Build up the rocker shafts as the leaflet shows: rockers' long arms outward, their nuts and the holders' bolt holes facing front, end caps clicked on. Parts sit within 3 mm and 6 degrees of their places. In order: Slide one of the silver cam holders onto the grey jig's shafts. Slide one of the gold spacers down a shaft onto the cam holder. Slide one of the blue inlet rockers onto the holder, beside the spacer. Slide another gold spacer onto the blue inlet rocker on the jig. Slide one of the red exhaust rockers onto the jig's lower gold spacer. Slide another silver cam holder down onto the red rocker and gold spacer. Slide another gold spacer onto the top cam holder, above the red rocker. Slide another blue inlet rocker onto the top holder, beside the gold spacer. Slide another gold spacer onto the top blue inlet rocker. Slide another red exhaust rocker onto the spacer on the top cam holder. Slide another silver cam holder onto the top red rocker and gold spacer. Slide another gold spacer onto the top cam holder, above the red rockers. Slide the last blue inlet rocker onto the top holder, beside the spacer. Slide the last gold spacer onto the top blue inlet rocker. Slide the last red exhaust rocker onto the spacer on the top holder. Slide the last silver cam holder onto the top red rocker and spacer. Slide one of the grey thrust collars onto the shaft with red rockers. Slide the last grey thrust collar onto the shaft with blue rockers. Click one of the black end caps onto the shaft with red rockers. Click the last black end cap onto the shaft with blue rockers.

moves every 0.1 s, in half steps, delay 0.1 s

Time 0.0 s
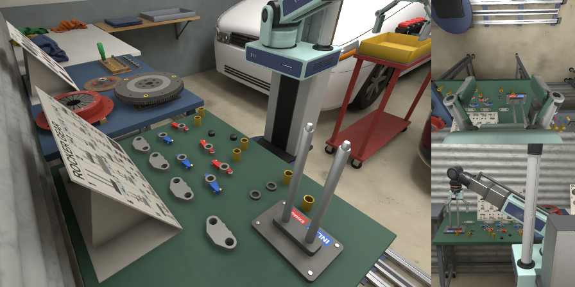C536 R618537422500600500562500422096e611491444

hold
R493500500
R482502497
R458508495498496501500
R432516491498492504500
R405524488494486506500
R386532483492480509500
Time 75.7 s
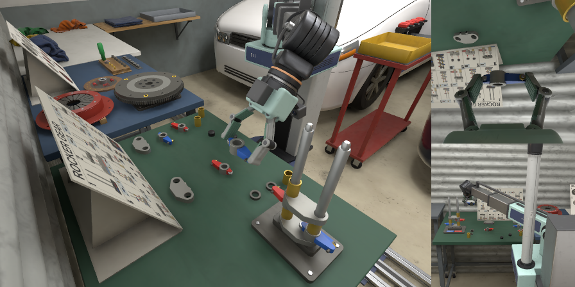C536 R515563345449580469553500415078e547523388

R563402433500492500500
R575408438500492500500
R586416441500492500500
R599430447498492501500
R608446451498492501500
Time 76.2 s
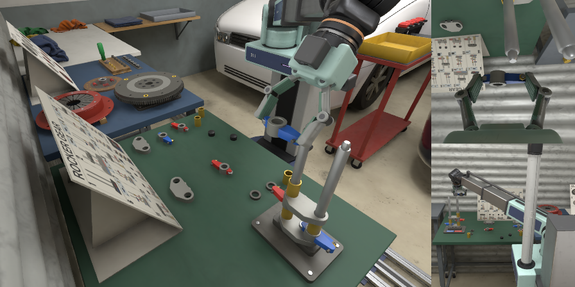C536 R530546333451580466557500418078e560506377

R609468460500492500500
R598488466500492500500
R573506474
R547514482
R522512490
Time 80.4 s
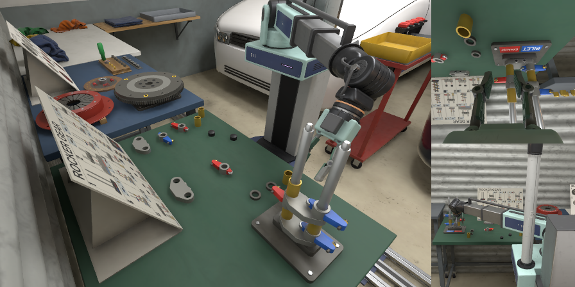C536 R553596363453581464561500421040e579549409

R483564598
R488554567
R494542541
R498524517
R500512507
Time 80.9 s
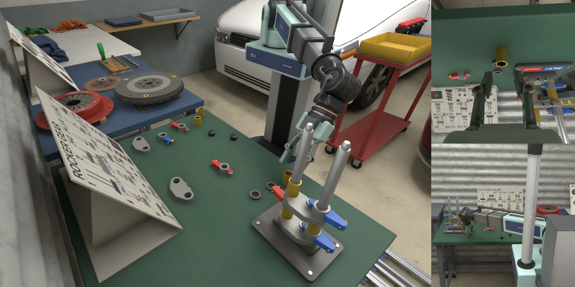C536 R550607377453581464560500420040e577558423

hold
hold
R500508500
R499518498
R499534498
R499542498
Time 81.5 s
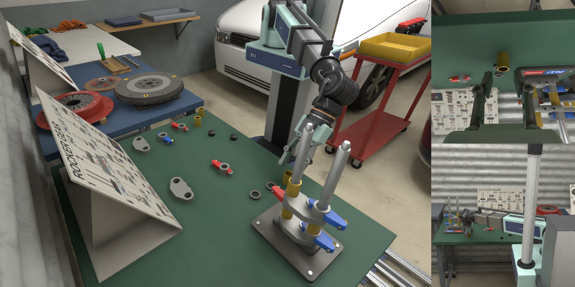C536 R550609377453581465560500420040e577560422

R500542500
R500532500
R500520500
R500510500502500499460
hold
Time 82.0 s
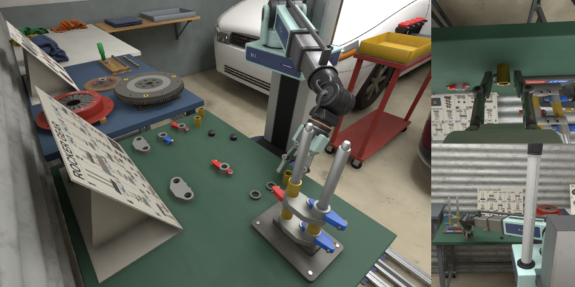C536 R550616377453581465560500420041e577566422

R500498500
hold
hold
hold
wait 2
R500488500
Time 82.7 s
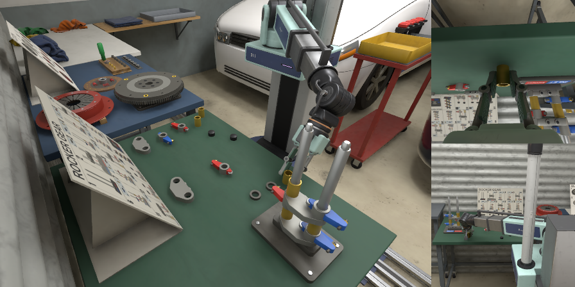C536 R550616377453581465560500420024e576565422

R502472499
R502440492500498500500
R502414480500494500500
R501390462498488501500
R501380446498482501500
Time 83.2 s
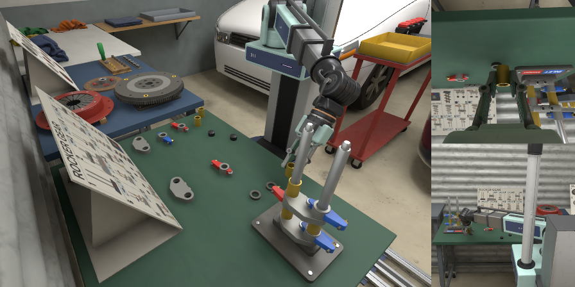C536 R551603375455581464563500422023e576555420

R504374435500478500500
R505374430500476500500
R506374427500476500500
R504374428498474501500
R504374428498474501500
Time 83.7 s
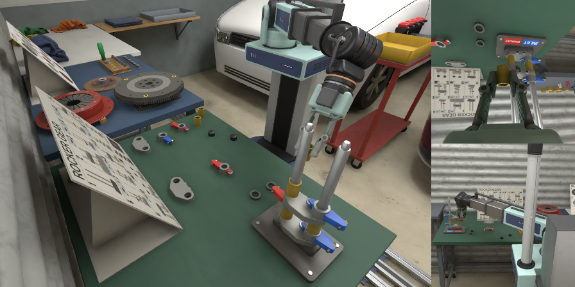C536 R552576360462582457575500434023e574531410

R503374429498474501500
R502376427500474500500
R498378425500474500500
R493384421500474500500
R489396416500474500500
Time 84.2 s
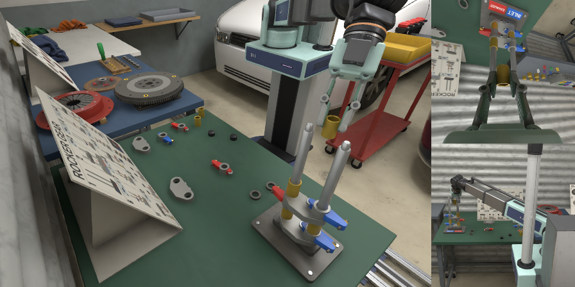C536 R552549344471581450587500450023e569508397

R486424420500478500500
R485454426497482499500
R489488442
R492506458498494501500
R497512479500498500500
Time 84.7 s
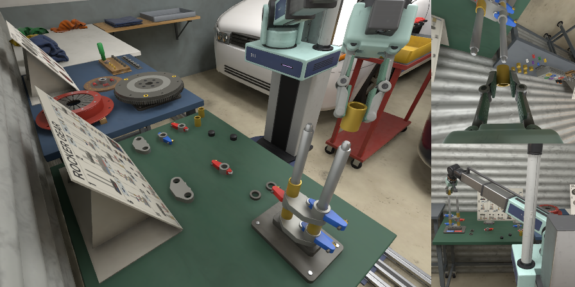C536 R549540329477581446592500461023e564500384

hold
hold
hold
R500510500
R500520500
R500532500
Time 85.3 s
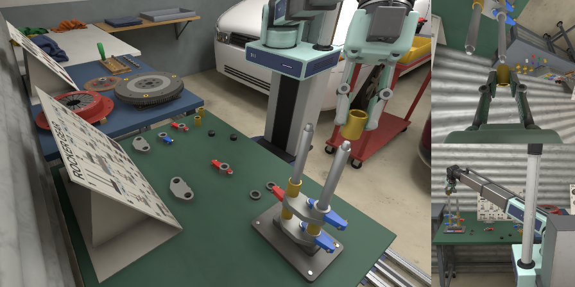C536 R549542328477581446592500461023e563502383

R500538500
R500540500
R500542500
R500556500
R500576500
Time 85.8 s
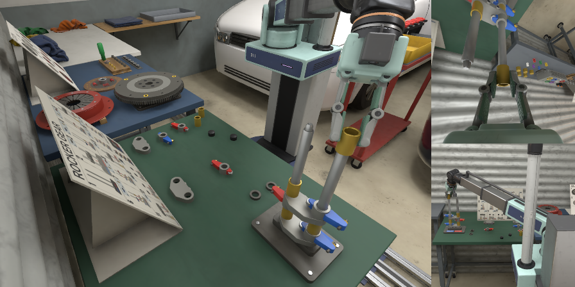C536 R549551328477581446592500461023e564510383

R500600500
R500616500
R500614500
R500602500
R500574500
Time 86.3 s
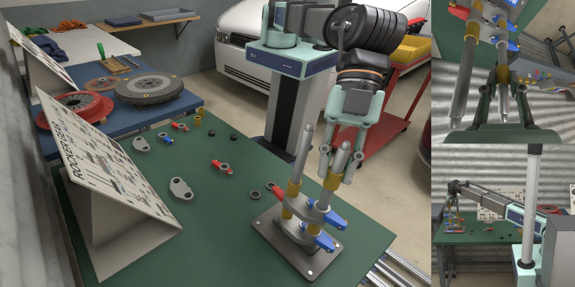C536 R549572328477581446592500461023e564529384

R500550500
R500526500
R500514500500500500510
hold
hold
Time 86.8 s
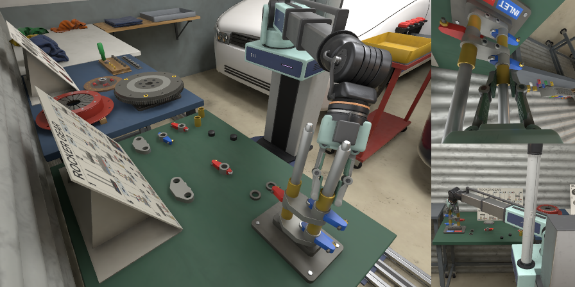C536 R549580328477581446592500461025e564536384

hold
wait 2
R503494510
R508486521
R515474538
R521468548
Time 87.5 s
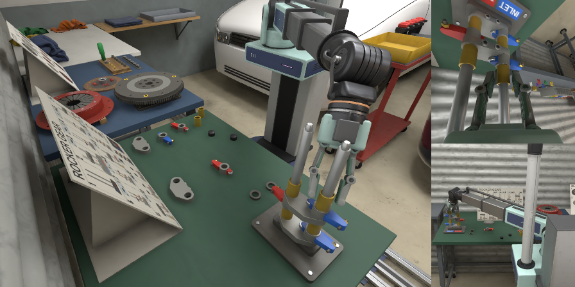C536 R550578331477581446592500461034e564534387

R524474549500496500500
R523488547500490500500
R516506548500480500500
R510522552500470500500
R491534561500462500500
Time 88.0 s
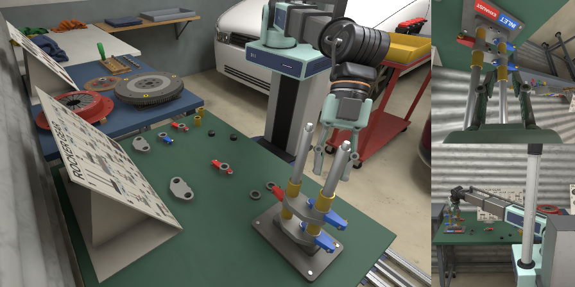C536 R554577342483581444595500470034e566532399

R474540563498458501511
R454542568498454501500
R443542570498454501500
R430542571499452498500
R423542570499454498500
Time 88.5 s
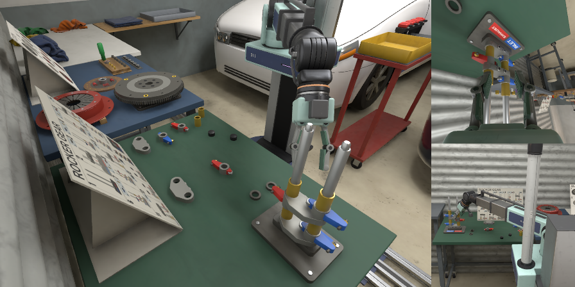C536 R547584355499580441600500499045e549540415

R417542569499452498500
R416540570498454501500
R415540568498452501500
R415542568498454501500
R417540564500452500500
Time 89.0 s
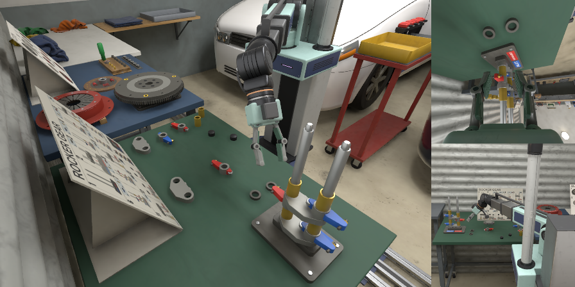C536 R527594371522580444593500536045e524548426

R420540565500452500500
R422540561499452498500
R424540560499454498500
R432540554499458498500
R439540547500462500500
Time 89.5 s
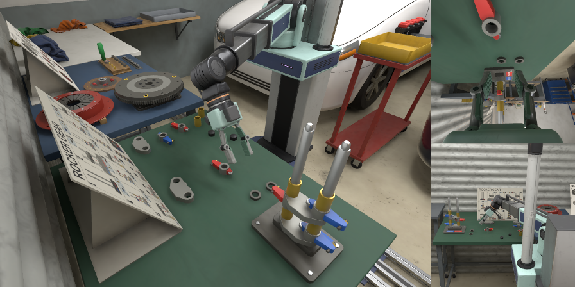C536 R512602383539579452577500563045e500556432

R457536534500472500500
R473530521500482500500
R487520510
hold
hold
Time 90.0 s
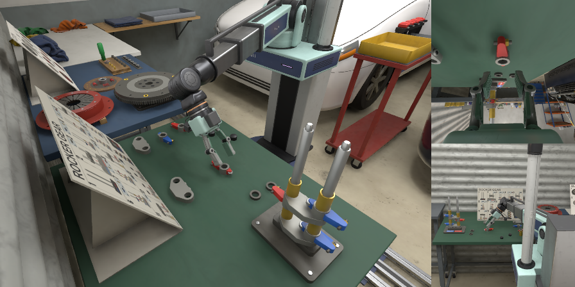C536 R504609389547578459566500575045e492561433

hold
R500508500
R500516500
R500532500
R502542499
R502542499
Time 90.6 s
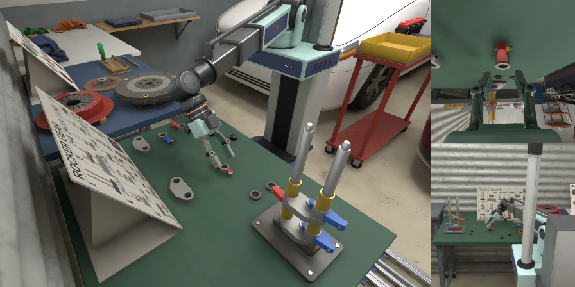C536 R504612389547579459566500575045e492565433

R500534500501500502500
R500520500
R500510500501500502460
R500502500500500500460
R500498500500500500460
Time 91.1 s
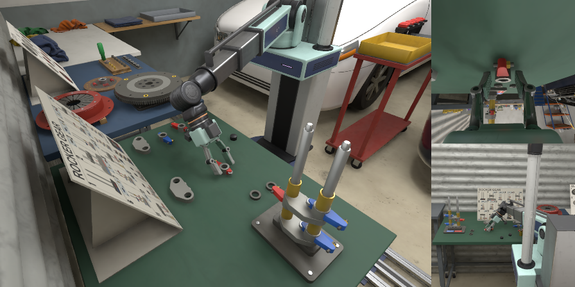C536 R504618389546579460566500575045e492569433

hold
R500500500500500500470
R500500500
hold
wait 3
R500488500
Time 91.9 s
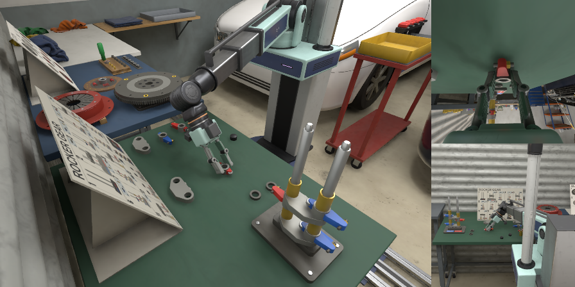C536 R504617389546579459566500575028e492568433

R502472499
R506444494500502500500
R512422484
R523400468500504500500
R533390453500504500500
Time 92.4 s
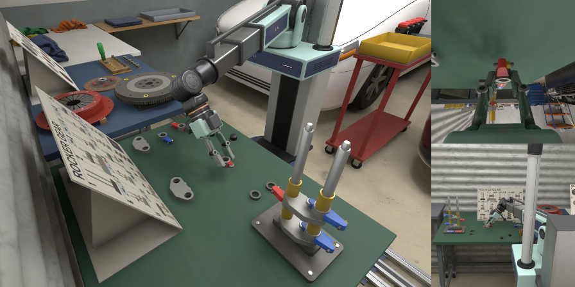C536 R506605387545579459567500574028e494558431

R540386442500506500500
R544386437499506498500
R546388436499506498500
R546386436499508498500
R544384440500508500500
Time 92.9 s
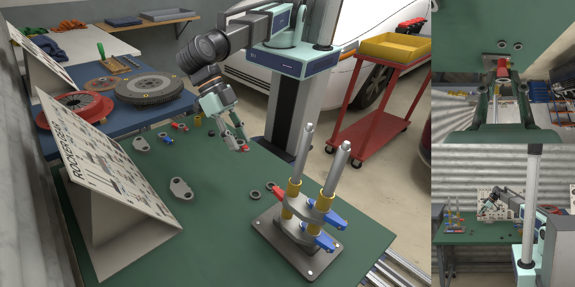C536 R515581374543579457570500571028e502537420

R543382443499508498500
R541382444499508498500
R541382444499510498500
R542384441500510500500
R545386439500510500500
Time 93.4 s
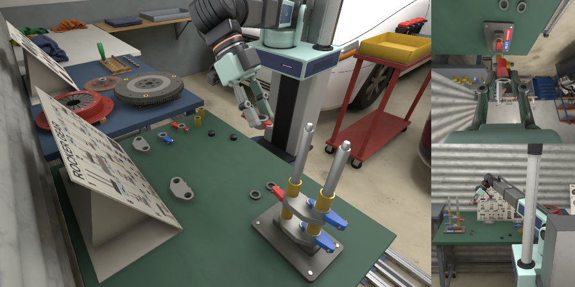C536 R524556361541579455575500566028e511515410

R549400432500510500500
R552418426499510498500
R551452424499508498500
R547480426497506499500
R536504442498504501500
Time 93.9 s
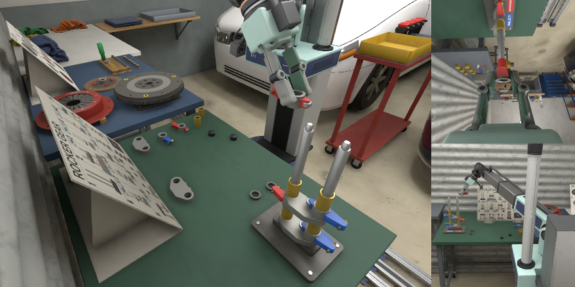C536 R535540346538579452579500561028e521501396

R525514460
R512512481500502500500
hold
R502500499
hold
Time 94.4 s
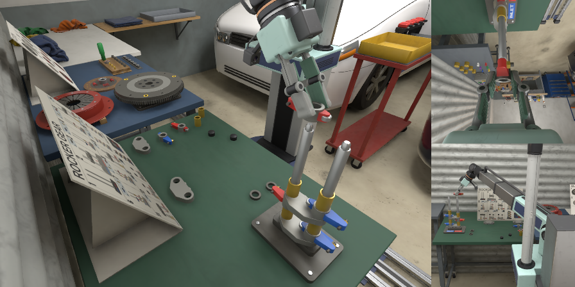C536 R538542341537579451580500560028e524503392

hold
R500512500
R500526500500498500500
R500538500
R500542500
R500546500
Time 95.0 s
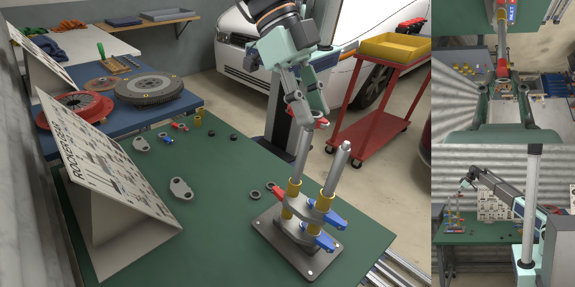C536 R538547341537579452579500561028e524507392

R500554500
R500578500
R500604500
R500618500
R500616500
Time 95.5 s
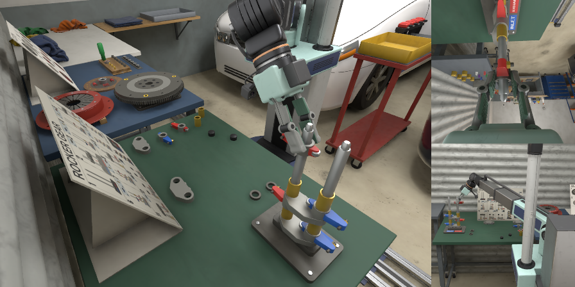C536 R538565341538579451579500561028e524523392

R500592500
R500564500
R500534500
R500516500500500500512
hold
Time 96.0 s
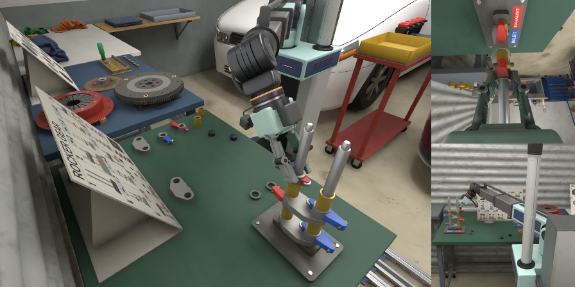C536 R538578341537579451579500561028e524535392

hold
hold
hold
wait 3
R495494507
R487486517
